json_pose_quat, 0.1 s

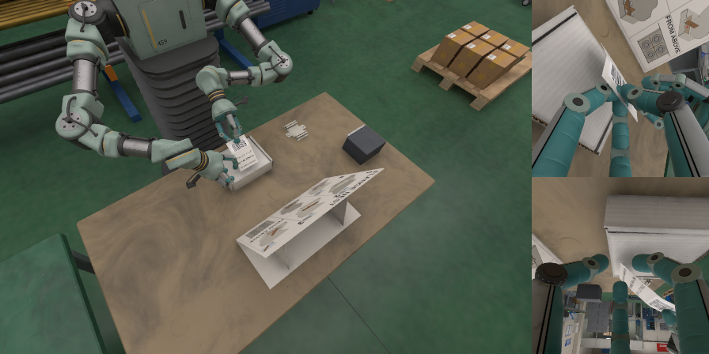R 583 -89 110, 4 56 -83, -87 42 24, 29, tips 0 -23 147, 20 12 146, -19 11 146. L 500 -5 138, 86 -12 -50, 50 -1 86, 0, tips 0 8 146, 5 -2 146, -5 -3 146. Base. Camera 1013 -294 846, -39 34 -85, 60 80 4
{"right": {"position": [0.583, -0.089, 0.110], "rotation": [0.165, -0.481, 0.826, 0.242], "gripper": 0.029, "thumb": [0.000, -0.023, 0.147], "index": [0.020, 0.012, 0.146], "middle": [-0.019, 0.011, 0.146]}, "left": {"position": [0.500, -0.005, 0.138], "rotation": [0.387, 0.637, 0.586, 0.316], "gripper": 0.000, "thumb": [0.000, 0.008, 0.146], "index": [0.005, -0.002, 0.146], "middle": [-0.005, -0.003, 0.146]}, "base": [0.000, 0.000, 0.000]}

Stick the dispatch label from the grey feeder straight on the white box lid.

{"right": {"middle": [-0.020, 0.012, 0.147]}, "left": {"position": [0.499, -0.004, 0.135], "rotation": [0.388, 0.637, 0.588, 0.312], "gripper": 0.033, "thumb": [0.000, -0.017, 0.129], "index": [-0.026, 0.015, 0.118], "middle": [0.023, 0.013, 0.120]}}
